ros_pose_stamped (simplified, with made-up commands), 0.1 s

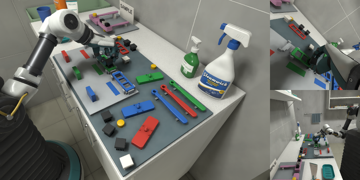R 422 -349 73, 5 -17 -98, 89 -44 13, 23, tips 15 29 124, 24 67 125, 6 67 125, -10 43 56, -22 41 51. Base. Camera -45 -690 485, 64 29 -71, 45 -89 4
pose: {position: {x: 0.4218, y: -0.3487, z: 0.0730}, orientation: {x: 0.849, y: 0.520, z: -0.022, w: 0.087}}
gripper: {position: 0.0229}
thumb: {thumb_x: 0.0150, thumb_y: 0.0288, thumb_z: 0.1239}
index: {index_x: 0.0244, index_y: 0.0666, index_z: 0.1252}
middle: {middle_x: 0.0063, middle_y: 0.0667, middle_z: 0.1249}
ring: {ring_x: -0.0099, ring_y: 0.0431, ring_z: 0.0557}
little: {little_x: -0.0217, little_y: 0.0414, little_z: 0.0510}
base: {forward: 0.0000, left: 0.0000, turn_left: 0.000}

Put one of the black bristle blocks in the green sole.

pose: {position: {x: 0.4213, y: -0.3467, z: 0.0697}, orientation: {x: 0.850, y: 0.520, z: -0.019, w: 0.081}}
gripper: {position: 0.0084}
thumb: {thumb_x: 0.0183, thumb_y: 0.0591, thumb_z: 0.1118}
index: {index_x: 0.0211, index_y: 0.0496, index_z: 0.1191}
middle: {middle_x: 0.0057, middle_y: 0.0503, middle_z: 0.1177}
ring: {ring_x: -0.0100, ring_y: 0.0434, ring_z: 0.0554}
little: {little_x: -0.0213, little_y: 0.0414, little_z: 0.0510}
base: {forward: 0.0001, left: -0.0001, turn_left: 0.000}
